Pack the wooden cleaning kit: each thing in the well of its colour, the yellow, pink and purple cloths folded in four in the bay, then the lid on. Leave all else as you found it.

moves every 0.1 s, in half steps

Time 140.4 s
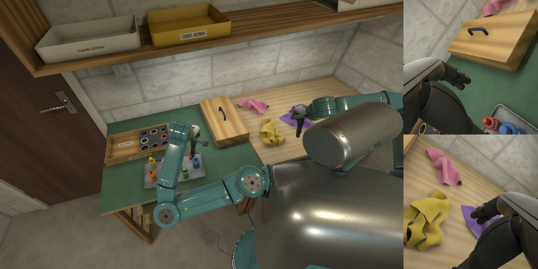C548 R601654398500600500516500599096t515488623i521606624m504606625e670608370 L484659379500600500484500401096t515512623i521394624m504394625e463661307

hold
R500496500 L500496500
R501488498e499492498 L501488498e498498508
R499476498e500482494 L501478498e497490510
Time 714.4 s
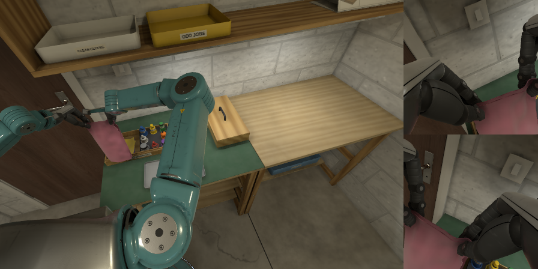C548 R396626392459591498474490596000t514537625i521549625m502548626e491568344 L374624386537591520527510404000t515462626i520449626m506450627e318605296

B548498501
B540499502
B527500501
hold
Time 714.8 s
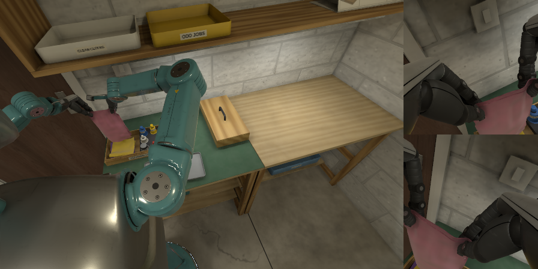C548 R392626408459591498473490596000t514537625i521549625m502548626e487568362 L370625402537591520527510404000t515462626i520449626m506450627e313604314

hold
hold
hold
hold
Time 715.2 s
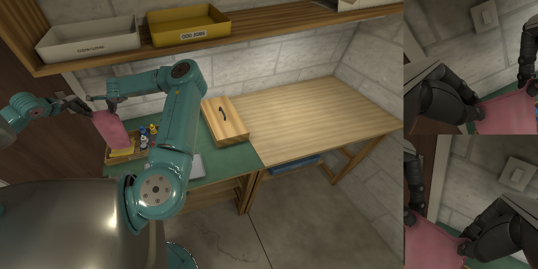C548 R392625406459591498473490596000t514537625i521549625m502548626e487567362 L371624400537591520527510404000t515462626i520449626m506450627e313604313

hold
hold
hold
hold
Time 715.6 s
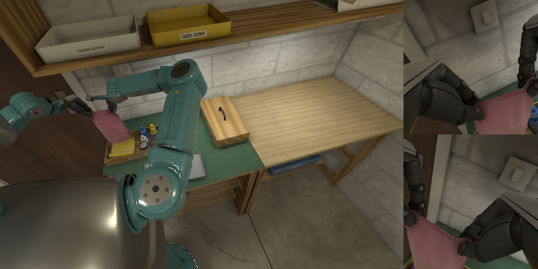C548 R392625406459591498473490596000t514537625i521549625m502548626e487567362 L370624400537591520527510404000t515462626i520449626m506450627e313604313

hold
hold
hold
hold
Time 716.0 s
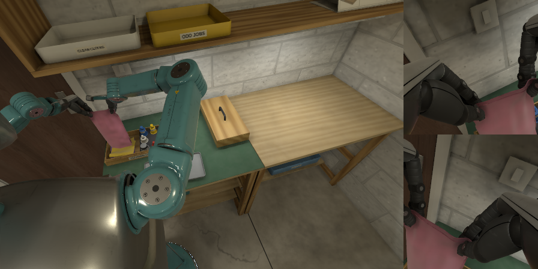C548 R392625407459591498473490596000t514537625i521549625m502548626e487567362 L370624400537591520527510404000t515462626i520449626m506450627e313604314

hold
hold
hold
hold
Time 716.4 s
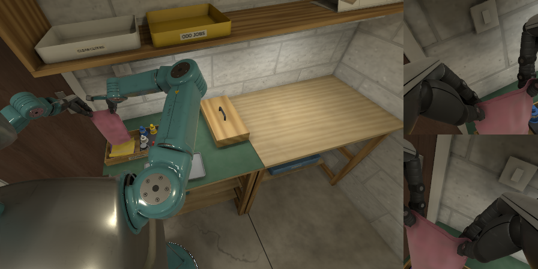C548 R392625407459591498473490596000t514537625i521549625m502548626e487568362 L370624400537591520527510404000t515462626i520449626m506450627e313604314

hold
hold
hold
hold
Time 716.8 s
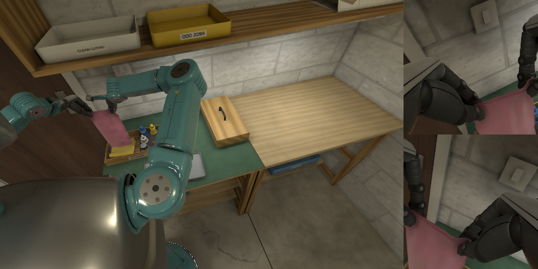C548 R392625407459591498473490596000t514537625i521549625m502548626e487568362 L370624400537591520527510404000t515462626i520449626m506450627e313604314

hold
hold
hold
hold
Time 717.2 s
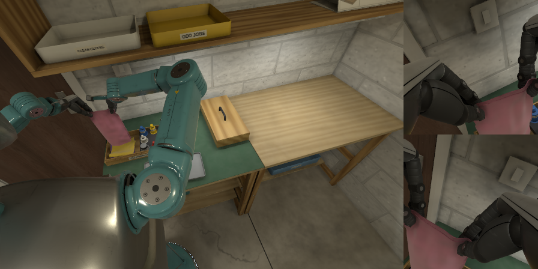C548 R392625407459591498473490596000t514537625i521549625m502548626e487568362 L370624400537591520527510404000t515462626i520449626m506450627e313604314

hold
hold
hold
hold
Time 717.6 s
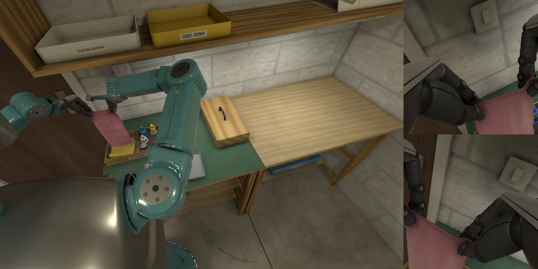C548 R392625407459591498473490596000t514537625i521549625m502548626e487568362 L370624400537591520527510404000t515462626i520449626m506450627e313604314

hold
hold
hold
hold
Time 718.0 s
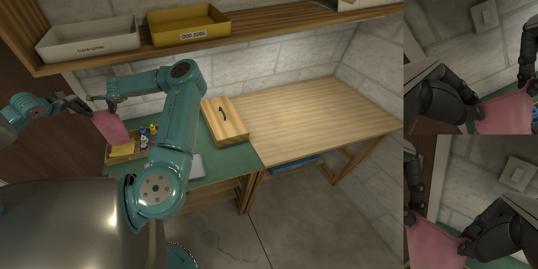C548 R392625407459591498473490596000t514537625i521549625m502548626e487568362 L370624400537591520527510404000t515462626i520449626m506450627e313604314

hold
hold
hold
hold
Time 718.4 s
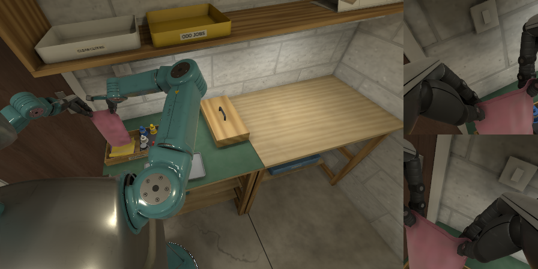C548 R392625407459591498473490596000t514537625i521549625m502548626e487568362 L370624400537591520527510404000t515462626i520449626m506450627e313604314

hold
hold
hold
hold
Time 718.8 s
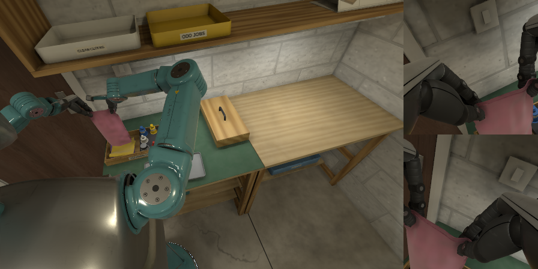C548 R392625407459591498473490596000t514537625i521549625m502548626e487568362 L370624400537591520527510404000t515462626i520449626m506450627e313604314

hold
hold
hold
hold
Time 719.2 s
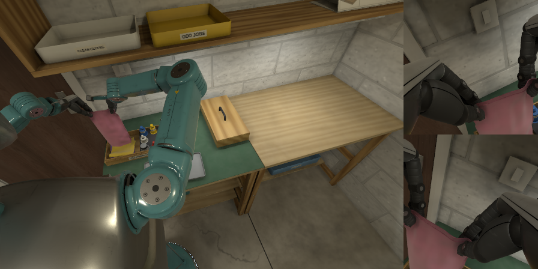C548 R392625407459591498473490596000t514537625i521549625m502548626e487568362 L370624400537591520527510404000t515462626i520449626m506450627e313604314

hold
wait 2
R499500502 L499500502
R499500504 L499500504
R498502506502500501500 L498502506502500501500
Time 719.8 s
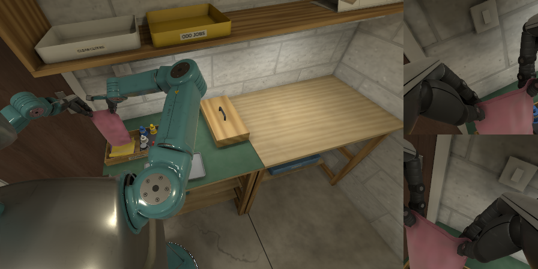C548 R392626407459591498473490596000t514537625i521549625m502548626e487568362 L370624401537591520527510404000t515462626i520449626m506450627e313604314

R497504510 L497504510
R496504514504500501500 L496506514504500501500
R495504517504500501500 L495504517504500501500
R494506521504500501500 L494506521504500501500
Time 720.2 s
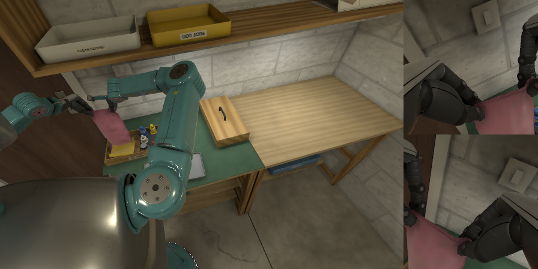C548 R391626410458591500473487596000t514537625i521549625m502548626e485569362 L370625403536591522527512404000t515462626i520449626m506450627e314605314

R494506523506500502500 L493506525506500502500
R493508525505500503500 L493510525506500502500
R493508527505500503500 L493510525506500502500
R493510525506500502500 L493510525506500502500
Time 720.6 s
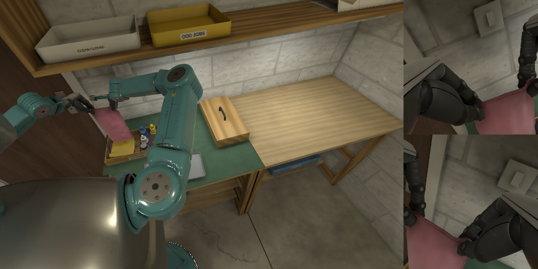C548 R390628415457590503474484595000t514537625i521549625m502548626e483572363 L368627409535590525527516405000t515462626i520449626m506450627e316606315

R494510521506500502500 L494512521506500502500
R495512517504500501500 L495512517
R496514515504500501500 L496514514504498501500
R497514512504500501500 L497514510
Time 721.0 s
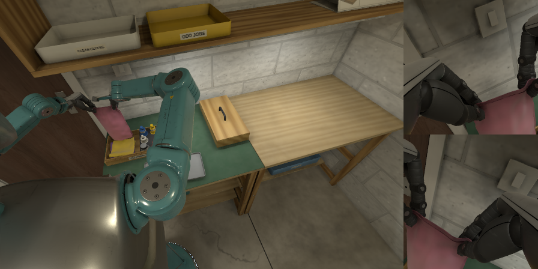C548 R389631420456590506473480594000t514537625i521549625m502548626e481575364 L367629413534590528527520406000t515462626i520449626m506450627e318607316

R498514506 L498516506502500501500
R499514502 L499514502
R501516498e500506500 L501516498
R504516493e502502501 L502516494
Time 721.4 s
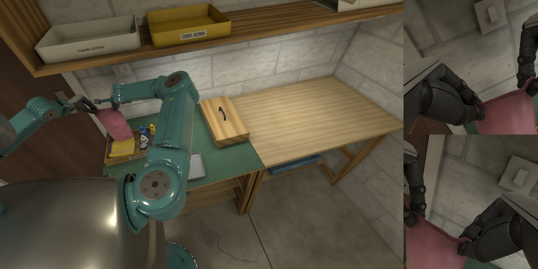C548 R388634420456589507474479594000t514537625i521549625m502548626e480577364 L367633414534590529527520406000t515462626i520449626m506450627e318609316

R503516488498500499500 L503516490498500499500
R504516486 L504516486
R504516485496500499500 L505514483498500499500
R505518481496500499500 L505516481496500499500
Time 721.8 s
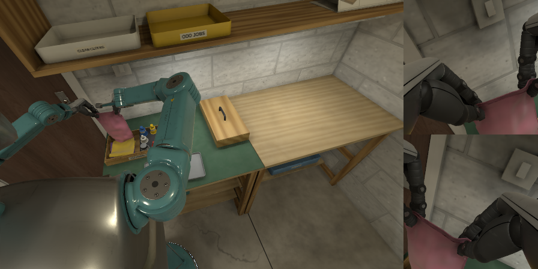C548 R389637417456590506474481595000t514537625i521549625m502548626e481578364 L368636411534590528527519406000t515462626i520449626m506450627e317611314

R506518479496500499500 L504518478496500499500
R506518477496500499500 L504520478496500499500
R506518477494500498500 L506520477494500498500e492504490
R508520477494500498500 L508520477494500498500e492502492
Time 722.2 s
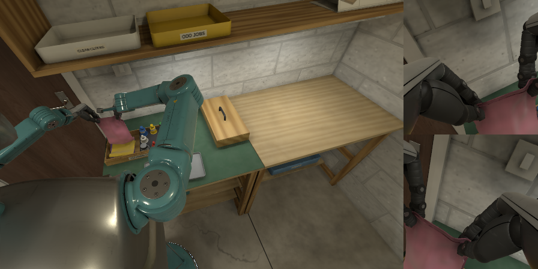C548 R391641412457590503473484595000t514537625i521549625m502548626e484580364 L369640406535590525527516405000t515462626i520449626m506450627e316613312

R506522477494500498500 L506520477494500498500
R506524477494500498500 L506524477494500498500
R506524477494500498500 L506524477494500498500
R506526477494500498500 L506526477494500498500
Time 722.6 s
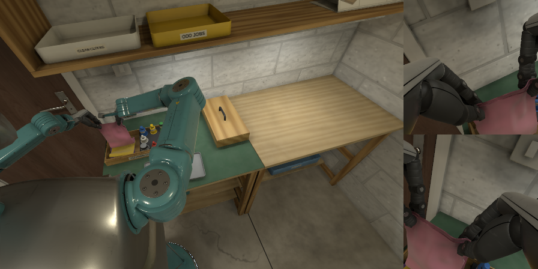C548 R392646407458591499473488596000t514537625i521549625m502548626e485582364 L370645401536591522527512405000t515462626i520449626m506450627e314615310

R506526477494500498500 L506526477494500498500
R506526477494500498500 L506526477494500498500
R506526477494498498500 L506528477492500498500
R506526479494498498500e500506500 L506526479492500498500
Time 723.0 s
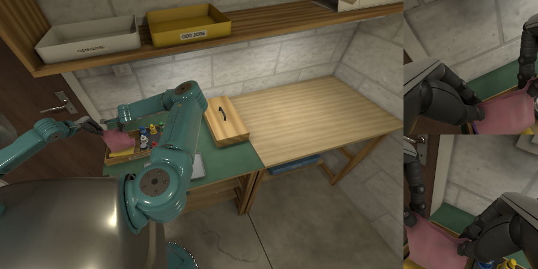C548 R394652402459591495473493596000t514537625i521549625m502548626e487585364 L372651396537591518528507404000t515462626i520449626m506450627e314618307

R506526479492500498500 L506526479494500498500
R506524479 L506526479494500498500
R506524479494500498500 L505522481494500498500
R507520483494500498500 L505518483
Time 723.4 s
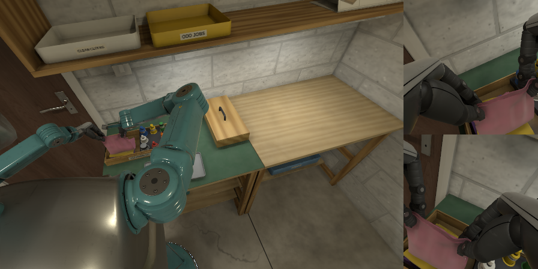C548 R395657397460591491473497596000t514537625i521549625m502548626e487587364 L373656391538591514528503404000t515462626i520449626m506450627e314620305

R506516487 L504516486496502499500
R503512490498500499500 L503514490
R502510492498500499500 L502510492498500499500
R502506494498500499500 L502506494
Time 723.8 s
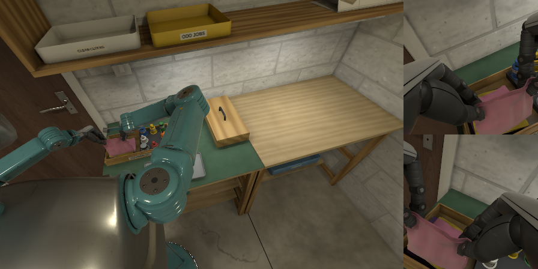C548 R396660395461591489473499596000t514537625i521549625m502548626e488589363 L374659389539591512527501404000t515462626i520449626m506450627e313622304

R501504496
hold
L500500500
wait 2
R498504506 L499506504
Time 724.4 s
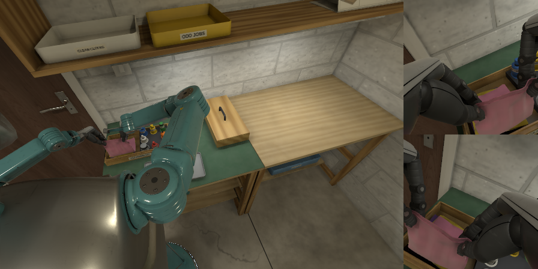C548 R396661394461591489473500596000t514537625i521549625m502548626e488589363 L374660388539591512527501404000t515462626i520449626m506450627e313622304

R497510512 L497512510
R496518515 L496518515498500499500
R494522521 L494522521
R494526523 L494524523
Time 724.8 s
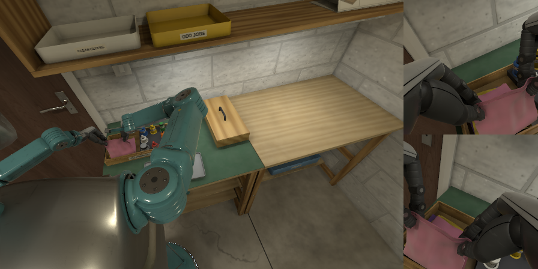C548 R395664398461591489473500596000t514538625i521549625m502548626e486591364 L373663391539591511527500404000t515462626i520449626m506450627e315623305

R494526521 L494524523
R494524521e479508503 L494524521
R494524523 L494524521
R496522524 L494524521e511498511
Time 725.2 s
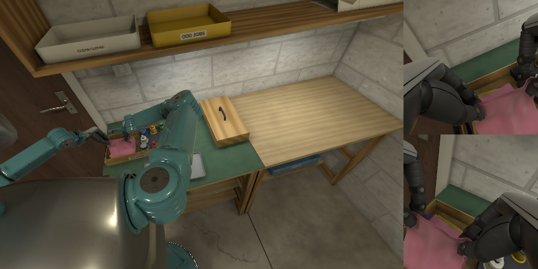C548 R393670403461591489473500596000t514538625i521549625m502548625e481593364 L372669396539591511527500404000t515462626i520449626m506450627e318624307

R497522520498500499500 L494522521498500499500
R495520519 L495520519
R494520521498500499500 L495522519498500499500
R496522522 L495522519498500499500
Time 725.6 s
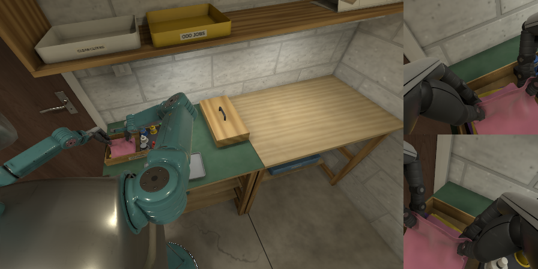C548 R392674407461591487472502596000t514538625i521549625m502548625e477596364 L371673401540591509527498404000t515462626i520449626m506450627e321623309

R494520521498500499500 L494520521498498499500
R495522519 L495520519498498499500
R495522517499502498500 L495520519498500499500
R496520515 L496520515
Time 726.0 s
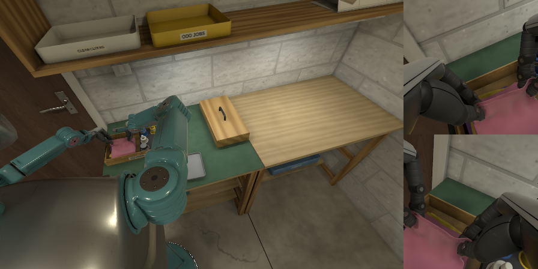C548 R391679411462591486473503596000t514538625i521549625m502548625e471598363 L370678405540591508527496404000t515462626i520449626m506450627e325624312

R498516516498500499500 L496518514
R499516512 L497518512498500499500
R497516512 L497516512
R497518512 L497516512
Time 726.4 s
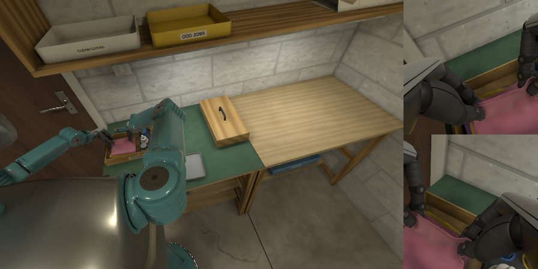C548 R391683414462591485473505596000t514538625i521549625m502548625e467600362 L369682408541591507527495404000t515462626i520449626m506450627e329624314

R497516512498500499500e486522492 L497516510
R498512508e493522494 L496512507498500499500
R499508504e497516495 L499508504
R499504502e501508498 L499504502
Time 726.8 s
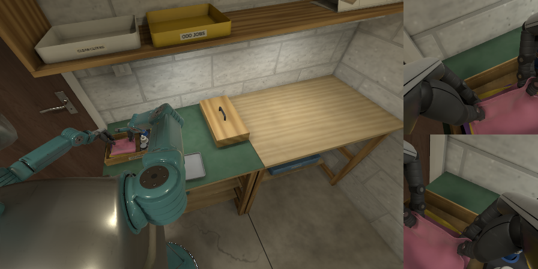C548 R390686415462591484473506596000t514538625i521549625m502548625e465604361 L368684409541591506527494404000t515462626i520449626m506450627e332624315

hold
hold
hold
R499500502t503524490i498485493m502493496 L499500502t503474489i499515493m499509494
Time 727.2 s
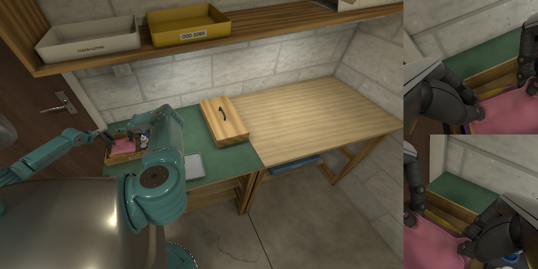C548 R390686415462591484473505596000t514538625i521549625m502548625e465604361 L368685409541591506527494404000t515462626i520449626m506450627e332624315

R499500504t502512495i500497497m502502498 Lt501488494i500504497m499500497
R499500504t501497498i499510500m501512500e503512497 L499500504502500501500t500503498i501491500m498487500
R499500504502500501500t500491499i499516501m500513500e505514495 L498500506t500509499i501487500
R501502504t500489500i498515500m501515500 L498500506t500511500i501487500m499486500
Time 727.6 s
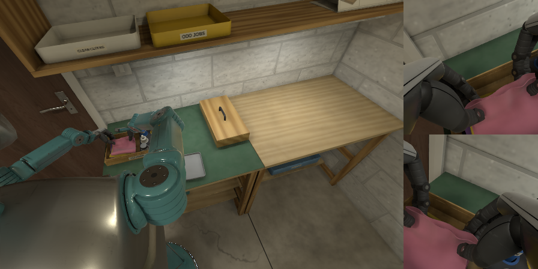C548 R390686416462591485473505596011t515534623i522560626m503559625e465606361 L368685410540591507527495404012t515466624i521440625m504439626e332624316

R500500506t500492501i499509500m501508500 L500500506502500501500t500508500i500492500m500494499
R498500506t500497501i500502500 L499500504t500503500i500498500
R499500504502500501500 L499500504
R499500504i500498500 L498500506502498501500
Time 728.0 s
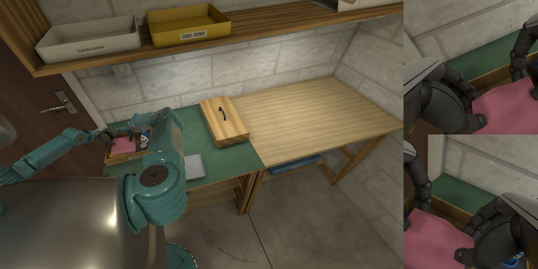C548 R390686417462591486473504596022t515529625i521565626m504565625e464607360 L368685411540591507527496404021t515471624i521435625m504435625e333623316

R498500506i500500499 L500498506i500499500m500499500
R498500506503500503500 L498498506504500501500i500499500
R498498506506500502500i500501500 L498498508506500502500
R498498508508500502500 L496498507508500502500
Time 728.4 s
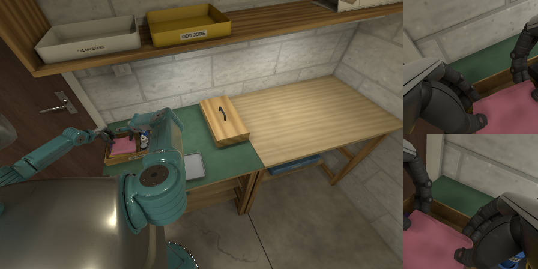C548 R389685419461591488473501596022t515529625i521565625m504565625e464607360 L367684413539591511528499404022t515471624i521434625m504434625e334623317

R496496507508500502500 L498496508508500502500
R498496508508500502500 L498496508508500502500
R498494508508500502500 L498496508508500502500
R498492508510500503500 L498492508510500503500
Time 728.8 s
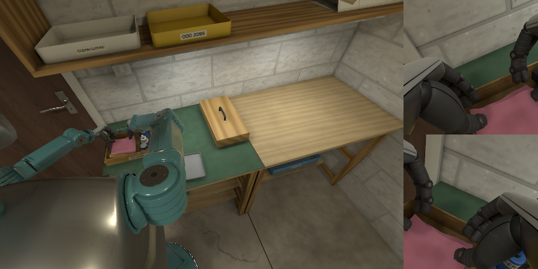C548 R389684421459591494473494596022t515529625i521565625m504565625e464608360 L367683415538591516528506404022t515471624i521434625m504434625e334624316

R498490508510500503500 L498488508512500503500
R500488508510500503500 L498488508512500503500
R498486506510500503500 L498486506510500503500
R499480504508500502500 L499480504506500502500
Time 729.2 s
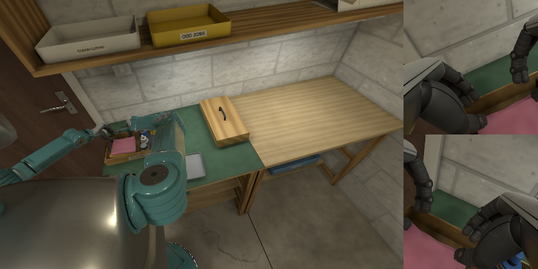C548 R388681422458591500473487595022t515529625i521565625m504565625e467609360 L366680416536591523527514405022t515471624i521434625m504434625e332625315

R499472502 L499474502
R500468500e514478508 L500468500
R501470498e512476509 L501470498
R501478498e509484506 L501478498
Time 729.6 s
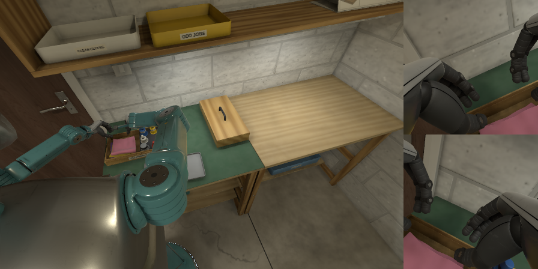C548 R388675423458591501473486595022t515529625i521565625m504565625e470606361 L366674416536590524527514405022t515471624i521434625m504434625e330624315

R500488500e503492503 L500486500
R500494500e502496501
Re502498501
hold
hold
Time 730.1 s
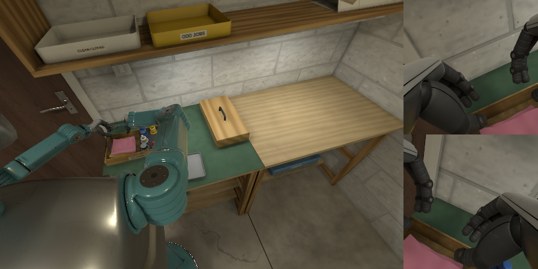C548 R388674422458591501473486595022t515529625i521565625m504565625e471605362 L366673416536590523527514405022t515471624i521434625m504434625e329623315

hold
R502498499t500494500i500505500m500506500 L501498496t500498500i500501500m500501500
R505496497t500491500i500509500m500510500 L502498494502502501500t501494499i500504499m500502499
R510490494501498496500 L503496488504504501500t500499500i500501500m500501500
R513486491502496494500 L507494483506506500500t500501500e480502489
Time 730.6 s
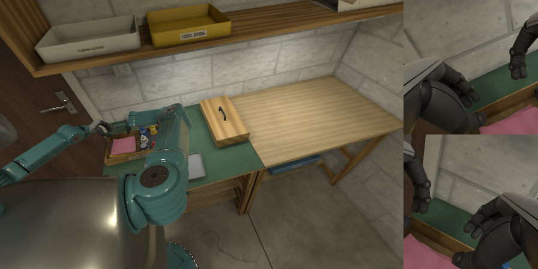C548 R390673422458591501472486595037t515521625i521573625m504573625e473604362 L367672415536590524526515405017t515468624i521437625m504436625e327624313

R518480488502494494500 L508492479508508500500
R524476486502494492500t500499500 L509490473508508502500
R527474482503494490500 L513488468510510503500
R530472481503492488500 L513488466510512501500
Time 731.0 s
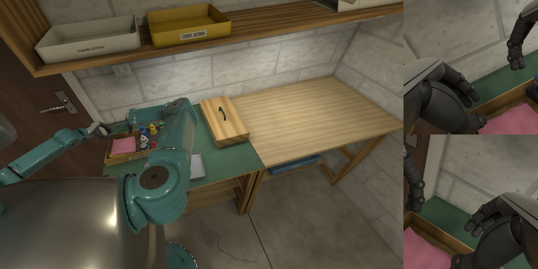C548 R395668419464593501467486594040t515520625i521574625m504575625e479599363 L369670410536589528520522404020t515470624i521436625m504435625e322625309

R532472480501492488500 L511492466510512501500
R536474481501494490500e535460501 L513494466510512501500
R541478478501492490500 L513496466510512501500
R544478476503492490500 L513496468510512501500
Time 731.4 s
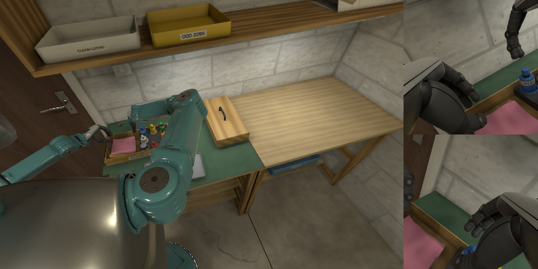C548 R403662414471596501461487591040t515520625i521574625m504575625e487591363 L372668402538587532511530405020t515470624i521436625m504435625e317628302

R548482476503492490500 L513500468510514501500
R554486475500492492500 L514502471510514501500
R557488474500492492500 L514506473508514500500
R559488472502494492500 L514506473508512500500
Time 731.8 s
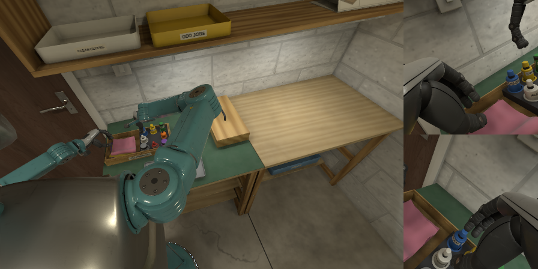C548 R415659409477597502455488589040t515520625i521574625m504575625e499586361 L375669396541585534501537407020t515470624i521436625m504435625e314630297

R561490473502494492500 L514508473508512500500
R561492473502492492500e549478478 L514506473509514498500
R561494473502492492500 L512508472509514498500
R561492473502494492500 L514510473508514500500
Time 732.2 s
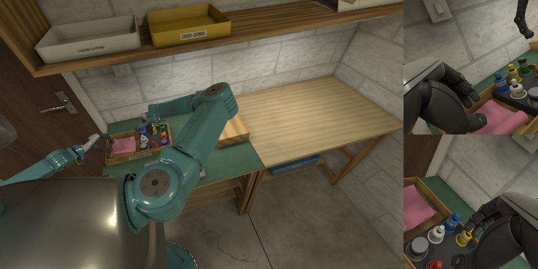C548 R428657403482598503450488586040t515520625i521574625m504575625e511583356 L378670390544582536493543410020t515470624i521436625m504435625e312631293

R562492471500494492500 L515510473508512500500
R561492473500492492500 L514510473508512500500
R559494472502492494500 L514510473508514500500
R561492473502492494500 L514510473508514500500
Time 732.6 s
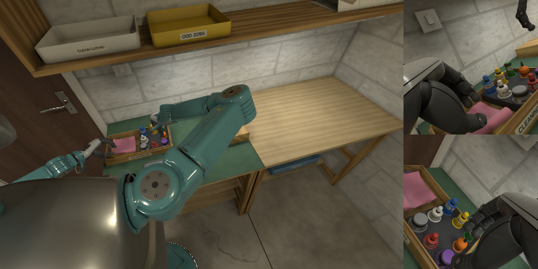C548 R441655398487599504445490583040t515520625i521574625m504575625e522580348 L381672384547580536484548414020t515470624i521436625m504435625e311633289

R561492473502494492500e552502454 L514510473509512498500
R559492472502494492500e551512449 L514510473509512498500
R555494473500494492500e546512450 L513508476506512500500
R549494478500494494500 L511506480506512500500
